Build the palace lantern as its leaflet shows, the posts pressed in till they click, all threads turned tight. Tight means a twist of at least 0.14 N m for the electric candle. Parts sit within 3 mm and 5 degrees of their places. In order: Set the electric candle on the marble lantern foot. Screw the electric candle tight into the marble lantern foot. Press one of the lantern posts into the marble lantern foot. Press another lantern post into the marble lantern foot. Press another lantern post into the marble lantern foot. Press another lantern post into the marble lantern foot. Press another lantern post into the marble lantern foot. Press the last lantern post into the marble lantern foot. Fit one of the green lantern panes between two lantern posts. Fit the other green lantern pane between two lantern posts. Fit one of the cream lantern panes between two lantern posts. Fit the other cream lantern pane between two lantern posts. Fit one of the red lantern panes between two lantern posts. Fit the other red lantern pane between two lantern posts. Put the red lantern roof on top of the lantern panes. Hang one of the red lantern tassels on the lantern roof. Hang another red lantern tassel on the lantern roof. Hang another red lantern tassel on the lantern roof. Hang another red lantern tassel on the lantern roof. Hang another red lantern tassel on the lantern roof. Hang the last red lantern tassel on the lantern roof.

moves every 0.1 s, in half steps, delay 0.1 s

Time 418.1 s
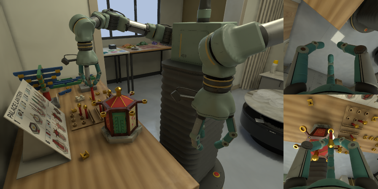C524 R439565424500600500486500599015t500485645i513508646m487508645e456499493 L540574335500600500491500600039t500528646i524486646m476486646e607498350

hold
hold
R503502503
R504508501499500501500
R504516501
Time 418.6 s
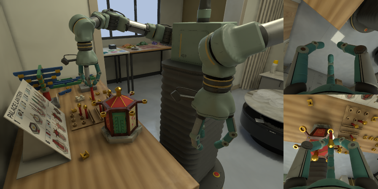C524 R439565424500600500486500599015t500485645i513508646m487508645e456499493 L540574335500600500491500600039t500528646i524486646m476486646e607498350

R503522503
R503526503
R503532503
R503546503
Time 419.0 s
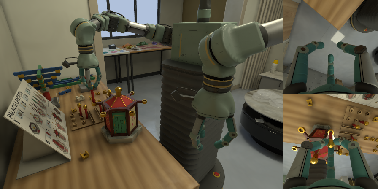C524 R439569424499600499486501599015t500485645i513508646m487508645e455501493 L540574335500600500491500600039t500528646i524486646m476486646e607498350

R503560503
R500570503
R500572503
R500560503
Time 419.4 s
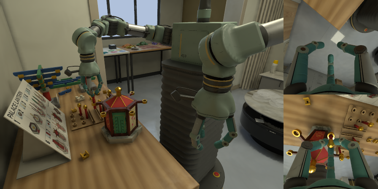C524 R439578424500600499486501599015t500485645i513508646m487508645e454506493 L540574335500600500491500600039t500528646i524486646m476486646e607498350

R501544504
R503524503
R503510503
hold
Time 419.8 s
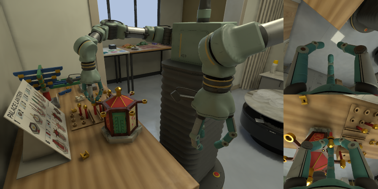C524 R439585424500600499486501599015t500485645i513508646m487508645e453511492 L540574335500600500491500600039t500528646i524486646m476486646e607498350

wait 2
Rt500521487i473483479m526483480
R500496503t500508497i490494495m510494495
R500494503t500499500i501500500m499500500
Rt500498500i501501500m498501500
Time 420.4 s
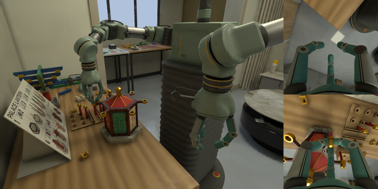C524 R439586424499600499486501599016t500484646i514508646m487508646e453511492 L540574335500600500491500600039t500528646i524486646m476486646e607498350

R501490504t500497500i502502500m498502500
R501484504500498500500t500497499i503502499m497502499
R494466511500494500500t500488500i511506500m489506500
R484450524500490500500
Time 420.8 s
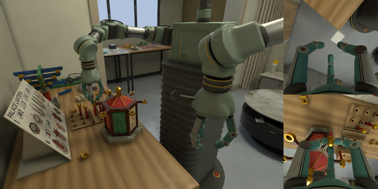C524 R439584424499600499485501599023t500480646i517510646m484510646e453511493 L540574335500600500491500600039t500528646i524486646m476486646e607498350

R462454553500480500500i508504501
R442472581500472500500
R425494603500464500500
R417512610500460500500
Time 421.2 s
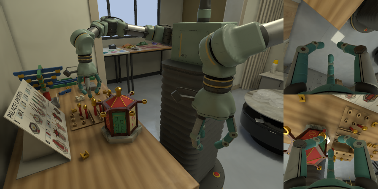C524 R433578431499600499475501597044t500470646i526515647m474515646e453507498 L540574335500600500491500600039t500528646i524486646m476486646e607498350

R419532609501460499500
R425552600501460499500
R438578585503460500500
R451598567501462501500
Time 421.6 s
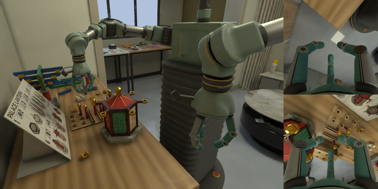C524 R420584448500600500454501589045t500470646i526515647m474515646e450509510 L540574335500600500491500600039t500528646i524486646m476486646e607498350

R469602543501468501500
R484592524500476500500
R494562511500484500500
hold
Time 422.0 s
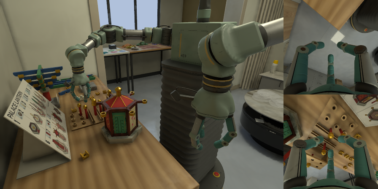C524 R415599455500600500440500580045t500470646i526515647m474515646e449518514 L540574335500600500491500600039t500528646i524486646m476486646e607498350

hold
R504500501
hold
hold
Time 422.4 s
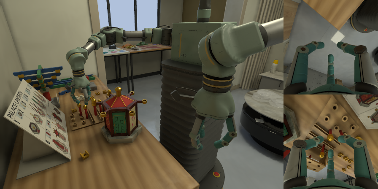C524 R415602455500600500438500578045t500470646i526515647m474515646e448520513 L540574335500600500491500600039t500528646i524486646m476486646e607498350

R501522501t500504501i496497500m503498501
R503544500
R503552500t500504500i495497500m504498500
R503540500t500505500i495498500m505497500
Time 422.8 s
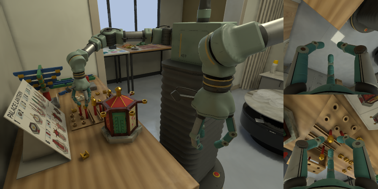C524 R415606455500600500438500578038t500473647i523513647m476514647e448522513 L540574335500600500491500600039t500528646i524486646m476486646e607498350

Rt500506500i495498500m505497500
Ri495498500m505497500
Rt500505500i495497500m505497500
Rt500505500i495497500m505497500
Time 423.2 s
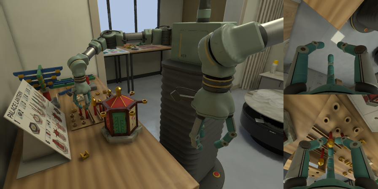C524 R415610455500600500438500578026t500479647i518511647m481511647e448525512 L540574335500600500491500600039t500528646i524486646m476486646e607498350

Rt500505500i495497500m505497500
R501494501t500505500i495497500m505497500
R501474501t500506497i493495496m508496496
R504446501t500517490i478487485m522487485
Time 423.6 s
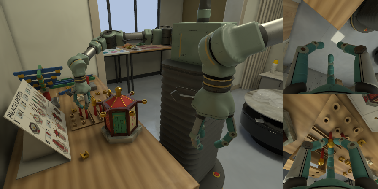C524 R415610455500600500438500578018t500483648i514509648m485509648e448525512 L540574335500600500491500600039t500528646i524486646m476486646e607498350

R507410502t500527482i467481472m533481472
R516384502500502500500t500530480i465480468m535479469
R527368502t500529481i465480469
R540362501
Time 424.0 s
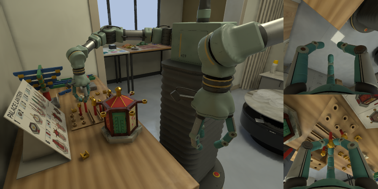C524 R416597455500600500438500578015t500485646i513508646m487508646e449519514 L540574335500600500491500600039t500528646i524486646m476486646e607498350

R558364500
R572372500
R591384499
R605396499
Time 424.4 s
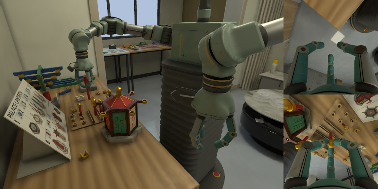C524 R424576454500600500438500579014t500485646i513508646m487508646e450506519 L540574335500600500491500600039t500528646i524486646m476486646e607498350

R620412498500502500500e517440517
R629426498
R637442498
R642454497
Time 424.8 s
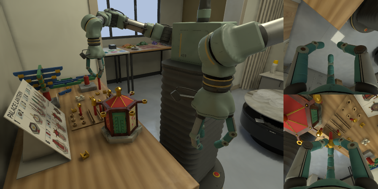C524 R443563454499600500439500579014t500485646i513508646m487508646e453496523 L540574335500600500491500600039t500528646i524486646m476486646e607498350

R646466498
R647476497
R649490499
R642504497
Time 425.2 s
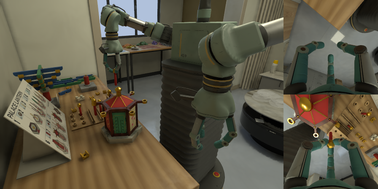C524 R465558453499600500439499579014t500485646i513508646m486508646e454491523 L540574335500600500491500600039t500528646i524486646m476486646e607498349

R610530499
R575548500
R538546502i466479470
hold
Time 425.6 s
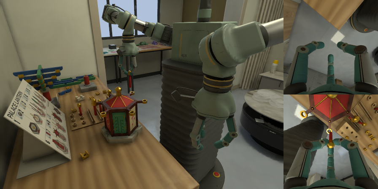C524 R482562452499600500439499579015t500485646i513508646m486508646e454492516 L540574335500600500491500600039t500528646i524486646m476486646e607498349

hold
hold
hold
hold
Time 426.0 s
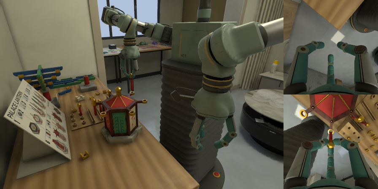C524 R483565452500600500439500579015t500485646i513508646m487508646e454494515 L540574335500600500491500600039t500528646i524486646m476486646e607498349

R501504501
R500510503501502499500
R500518503
R500522503
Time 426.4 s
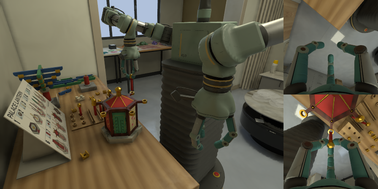C524 R483566452500600501439500579015t500485646i513508646m487508646e453494515 L540574335500600500491500600039t500528646i524486646m476486646e607498349

R501526501
R501532501
R501546501
R500560503
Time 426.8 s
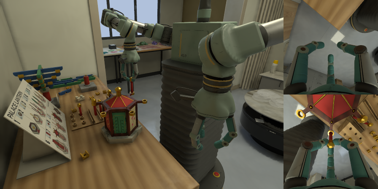C524 R483570452500600501440500580015t500485646i513508646m487508646e453497514 L540574335500600500491500600039t500528646i524486646m476486646e607498349

R500570503
R501572504
R503560503
R503544503
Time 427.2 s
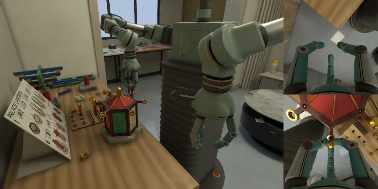C524 R483581452501600501440499580014t500485646i513508646m487508646e451503512 L540574335500600500491500600039t500528646i524486646m476486646e607498349

R501526501
hold
R500502503499500501500
hold
